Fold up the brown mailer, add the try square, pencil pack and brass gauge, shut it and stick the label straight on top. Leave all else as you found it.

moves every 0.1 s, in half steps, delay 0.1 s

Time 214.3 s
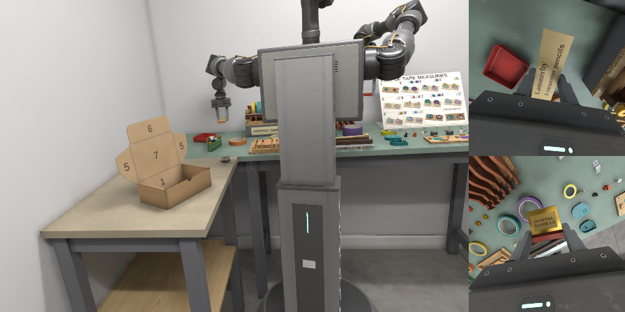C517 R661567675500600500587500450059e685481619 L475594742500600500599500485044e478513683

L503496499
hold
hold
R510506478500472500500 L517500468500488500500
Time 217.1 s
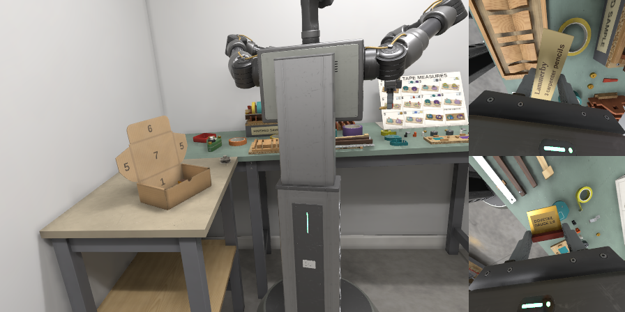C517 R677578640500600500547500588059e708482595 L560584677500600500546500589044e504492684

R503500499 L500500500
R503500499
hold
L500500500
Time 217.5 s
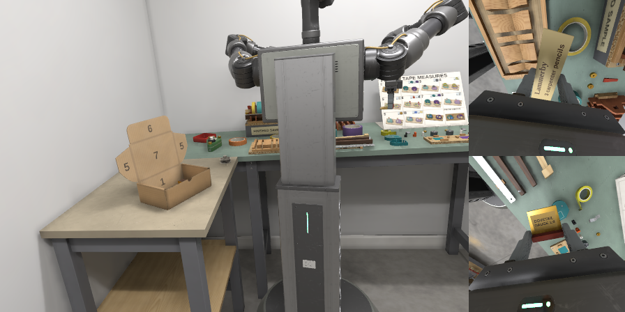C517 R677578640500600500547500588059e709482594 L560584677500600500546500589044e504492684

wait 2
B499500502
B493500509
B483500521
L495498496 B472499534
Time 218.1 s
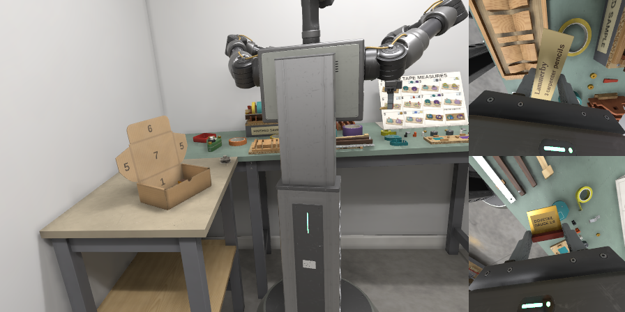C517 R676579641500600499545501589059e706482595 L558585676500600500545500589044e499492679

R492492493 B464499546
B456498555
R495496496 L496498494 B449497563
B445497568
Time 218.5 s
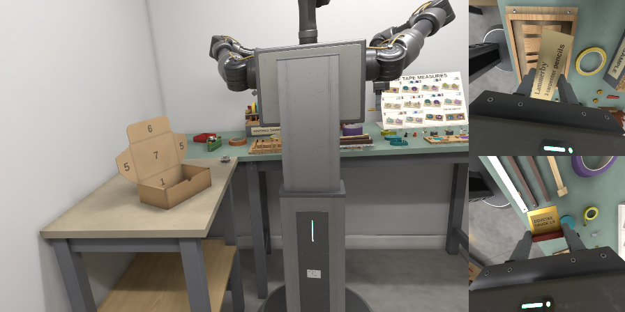C517 R656578639500600500531500595059e693482600 L535584656500600500531500595044e475492649

R501500498 L501498498500498500500 B441496572
B440496575
R501498498 L499498496 B439496575
B441496572
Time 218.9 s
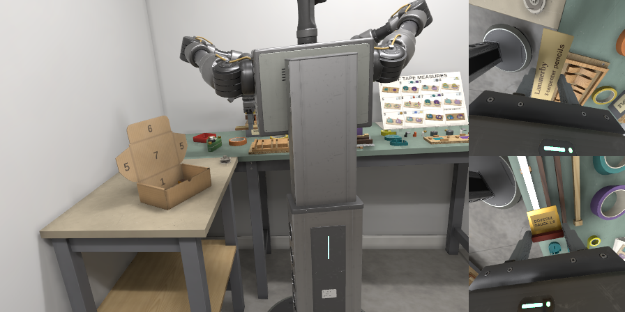C517 R629578632500600500509500600059e673482602 L507584621500600500508500600044e450492600

B443496570
B449497563
L503500503 B455497554
B463498546
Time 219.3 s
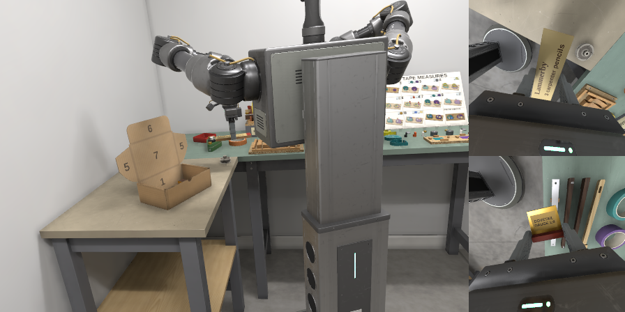C517 R606578620500600500489500599059e656482600 L489584584500600500488500599044e437492554

L502500505 B473498533
R502502505 B482499521
B492499510
R505502504 L502502507 B498499507
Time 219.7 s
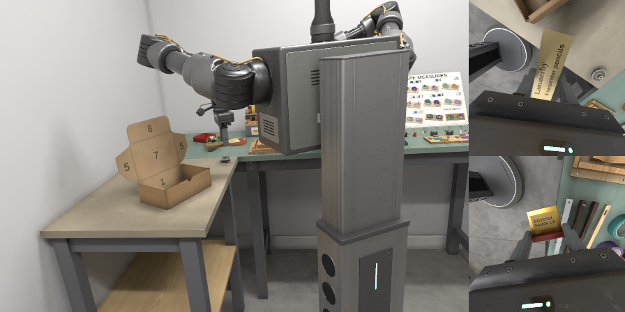C517 R597578613500600500480500598059e651482598 L483584567500600501479500598044e436492537

B501499515
B501499529
R494498498 B500499541
R491496497 L494500494 B500499551
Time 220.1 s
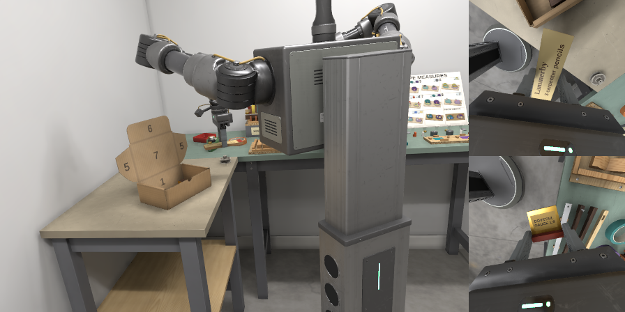C517 R591579615500600500474500597059e642482604 L479584563500600500473500596044e432492528

B500499559
L499498497 B500499565
B500499571
B500499574
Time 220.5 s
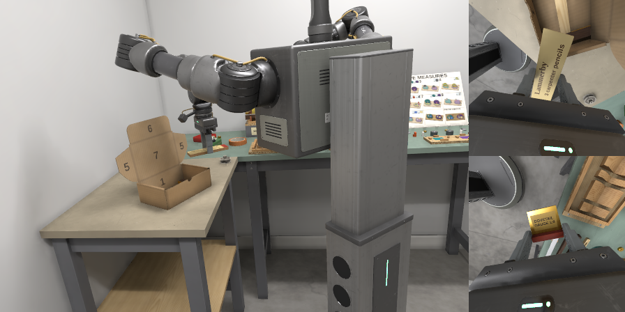C517 R564578617500600500457500590059e616482616 L464584545500600500456500590044e424492500

R499498497 B500499577
B500499578
B501499575
B501499571
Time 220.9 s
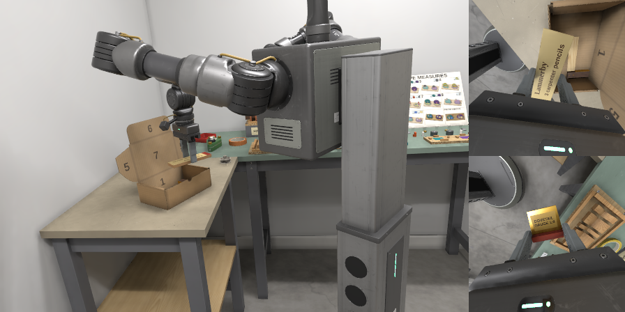C517 R532578612500600500437500578059e582482623 L451584519500600500436500577044e423492467

B501499566
B501499558
B501499549
R502500501 L502500501 B500499539
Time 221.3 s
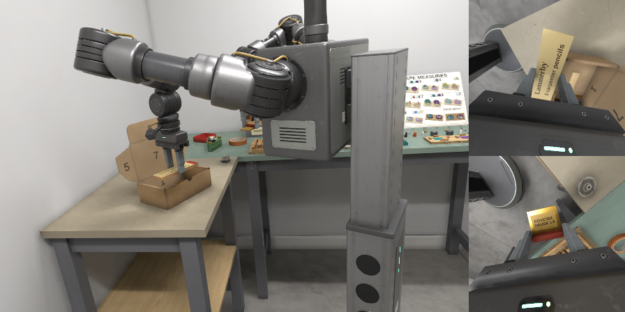C517 R506578603500600500424500564059e555482624 L445584497500600500423500564044e427492441

R504500501 B500499527
B501499515
R505500504 L502498505
hold
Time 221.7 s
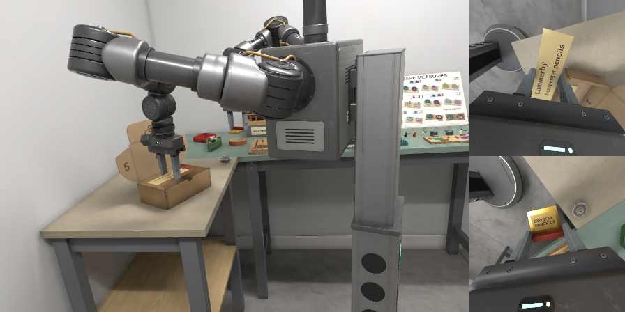C517 R498578599500600500419500559059e548482623 L444584488500600501418500558044e429492434

L501500503500502500500
hold
hold
hold
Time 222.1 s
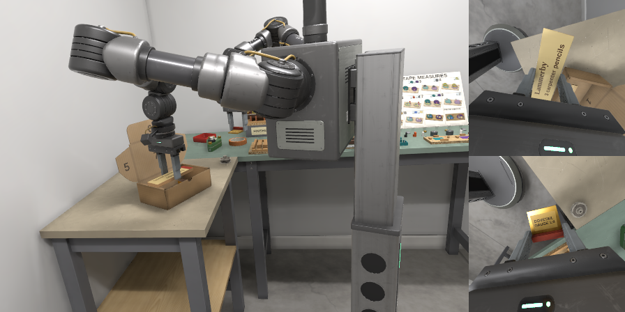C517 R498578599500600500419500559059e548482623 L444584488500600500419500559044e429492434

hold
hold
R488504473 L495508534 B500500500
R478508442 L489516568
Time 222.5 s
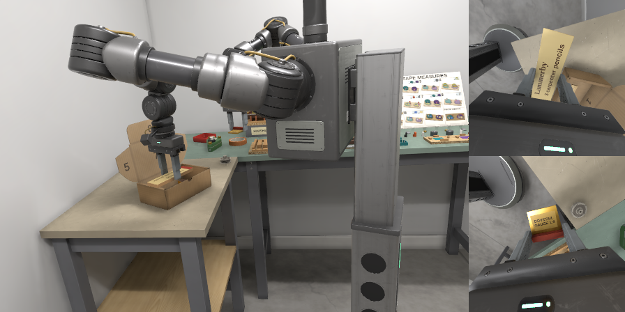C517 R497579597500600500419500559059e546482623 L444585491500600500419500558044e429493436

R465512418 L487524597
R461514410 L487530610
R464512415 L491534618
R472508427e440498458 L493538618499500502500e532530615
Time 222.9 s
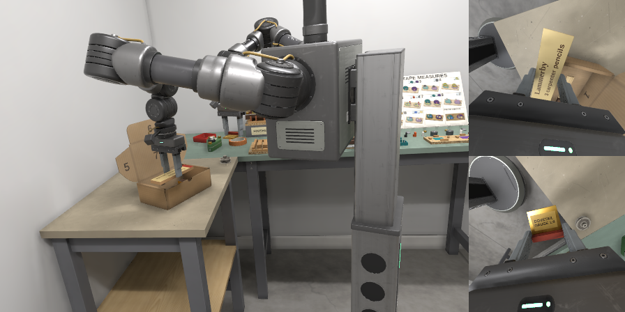C517 R491581582501600500419500559059e531483615 L442590510501600500419500559044e432498457

R485504457 L490548609e537538608
L480558599e537550595
L467570571e530558572
L456572542e520554545
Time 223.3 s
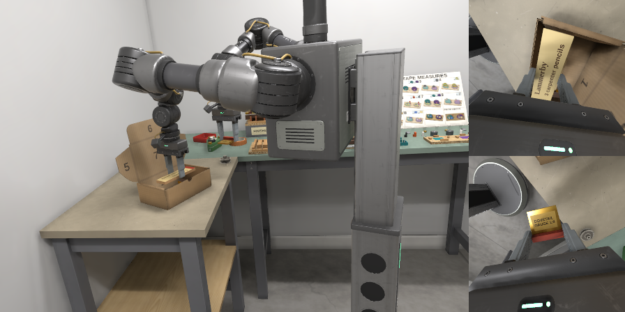C517 R488582574500600500419500559059e527483611 L439601531501600499419501559044e440508477

L467568516
L485556501
L497540497
L501530498502500501512
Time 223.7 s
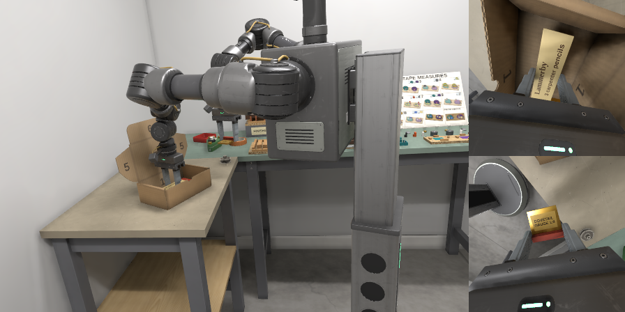C517 R487582574500600500419500559059e527483611 L433614535500600499419500559044e441517481

hold
L500506500
hold
hold
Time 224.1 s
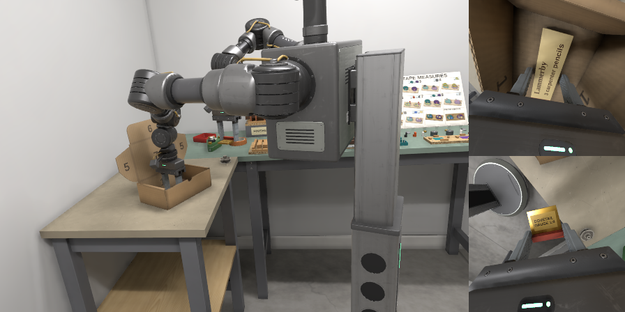C517 R488582575500600500419500559059e527483611 L434617535500600500419500559056e441518481

hold
hold
hold
hold
R499498497
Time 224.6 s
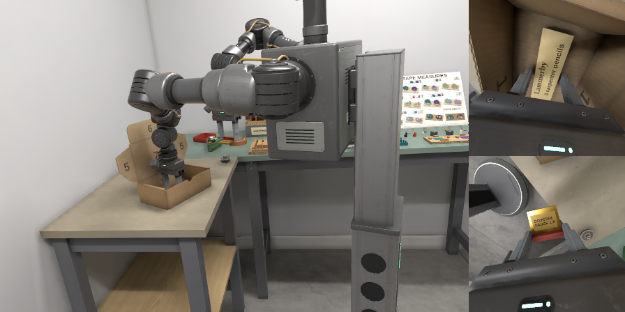C517 R488582574500600500419500559059e527483611 L434617535500600500419500559056e441518481

L499498497
hold
R500498500
hold
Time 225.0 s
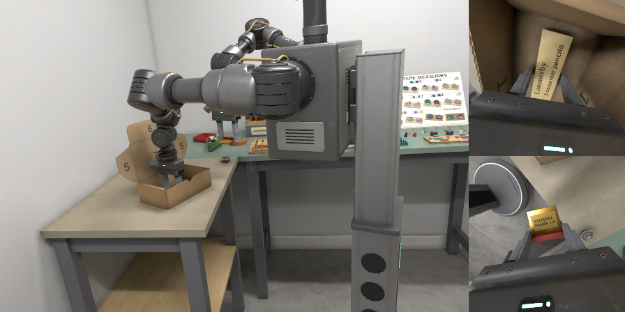C517 R487582574500600500419500559059e527483611 L433617535500600500419500559056e441518480

hold
L500476500
R494500498 L499452497500504500500
R470504490 L489444488500526500500
R441510480 L478452473501552503500
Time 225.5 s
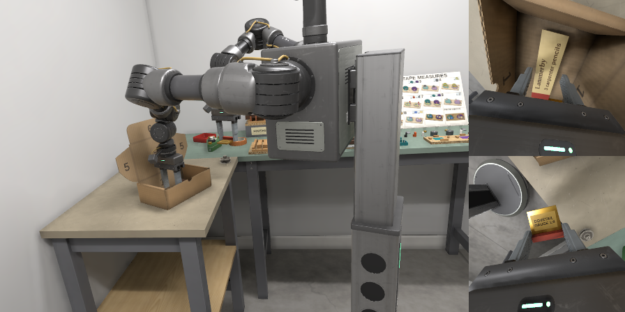C517 R485582574500600500419500559059e525483610 L433609534500600500423500564056e440513479

R414516466500502500500 L467454461501574503500e485440463
R399522454 L461452453501586503497e486432455
R400532446 L462450451501590503500e487434451
R406540442 L464452451503592503497e484452444
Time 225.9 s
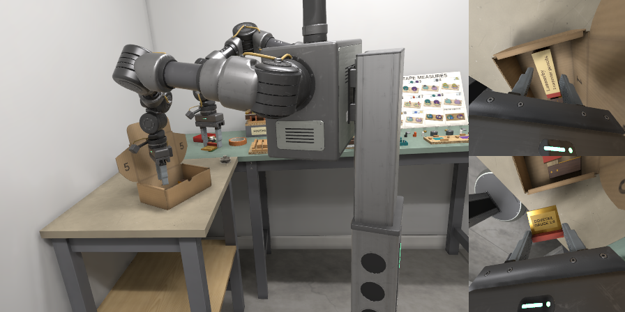C517 R466587565501600500420501560059e510489598 L425599525498600502471498596053e437500470

R412544438 L464452451503594503500e484458442
R417550433 L463456449501594503497e483472439
R421552428 L461456448501594503500e488470443
R424552427 L461458448501592503497e490474444
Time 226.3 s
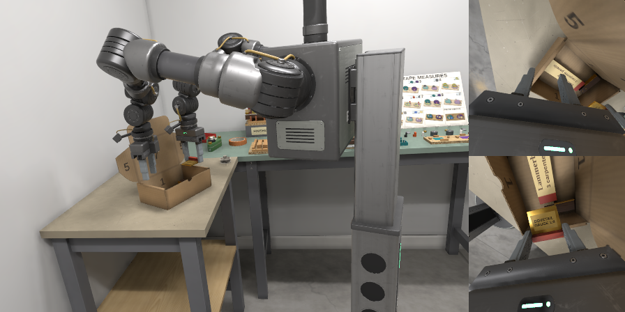C517 R449597552501600500420501560059e496499580 L417590515498600505537496593047e434492457

R431550430 L461458448500594500500e492478449
R445548439 L461458448499594497497e494486458
R469548462 L460458450499594497500e495488466
R488548485e491550482 L460460450497594497497e496492475
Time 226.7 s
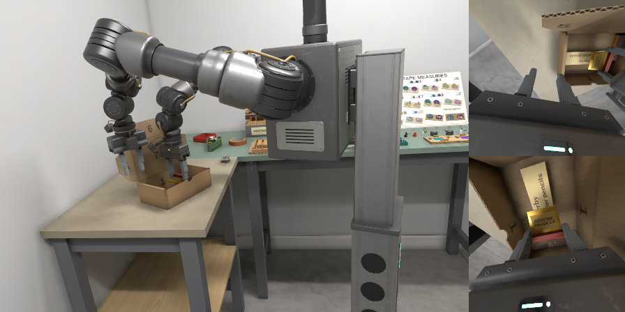C517 R437608539501600500420501559059e489510562 L409581504503600505587495549041e432489447

R499540502 L461462448497594497500e501488485
R501530503 L461462448497594497496e505484491
R501514503 L460460446497594497500e509478499
R501504498500500500512 L458460443497590497500e509478505
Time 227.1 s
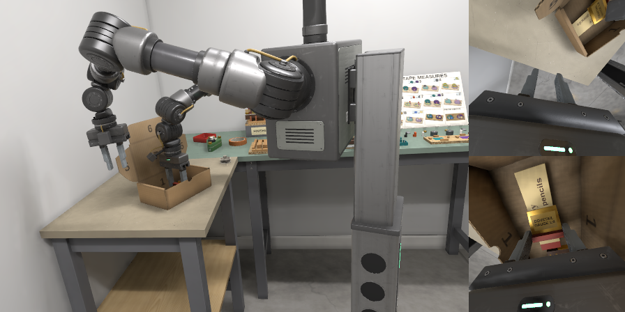C517 R437614540500600500420500560059e488516562 L400573493507600499599493484034e433485445

L463462449497582497500e510478508
L468468459499570497500e512476508
L481482476498542499500
hold
